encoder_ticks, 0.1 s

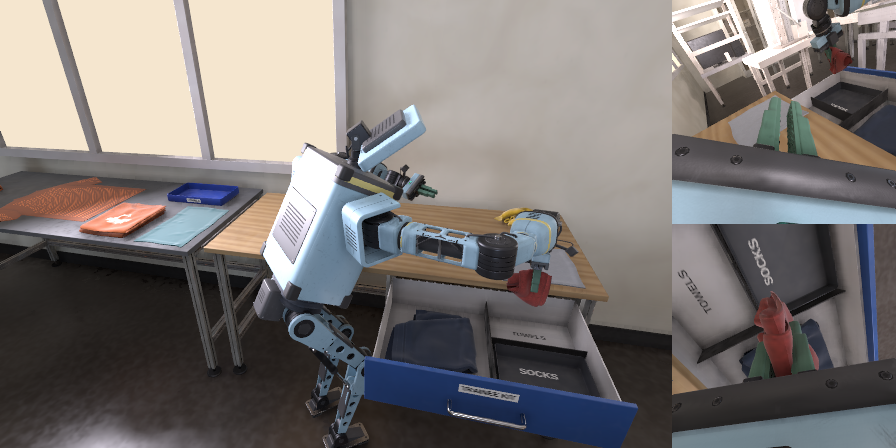R joints 124 65 -97 89 86 -103 71, 487 -489 309, -19 -21 -96, -71 -64 28, 13. L joints 109 55 -90 124 -153 0 -156, 490 37 439, 35 -93 -5, -81 -28 -51, 9. Torso joints 393. Base. Camera -472 -1144 1031, 36 82 -44, 91 -42 -3
3456,2789,939,3060,3022,877,2853,13,3288,2672,1023,3455,305,2044,273,9,393,0,0,2048

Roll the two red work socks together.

3431,2812,929,3040,2978,901,2790,7,3288,2672,1024,3455,304,2044,273,10,393,0,0,2048
